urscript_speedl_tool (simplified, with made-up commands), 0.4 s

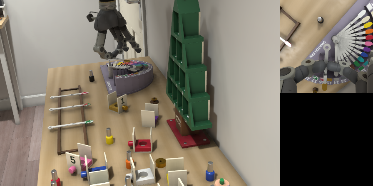R -125 405 1230, 0 100 -1, 64 1 77, 1, tips 0 -14 158, 30 108 170, 0 11 160, -30 113 167. Camera 513, -2 41 91, 100 6 0

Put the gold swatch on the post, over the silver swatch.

speedl(in_tool([0.011, 0.050, 0.048, 0.01, -0.01, 0.13]), a=5)
rq_move(255)
set_thumb([0.000, 0.000, 0.000])
set_index([0.000, 0.000, 0.000])
set_middle([0.000, 0.000, 0.000])
set_ring([0.000, 0.000, 0.000])
